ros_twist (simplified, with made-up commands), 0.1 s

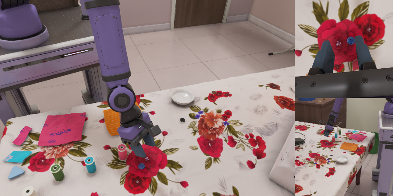R 863 151 100, 38 18 -91, 41 -91 -1, 40. Camera 1219 -45 639, -67 39 -64, 50 87 0

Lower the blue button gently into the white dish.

twist: {linear: {x: 0.009, y: -0.011, z: -0.030}, angular: {x: 0.00, y: 0.00, z: 0.00}}
gripper: {position: 0.040}
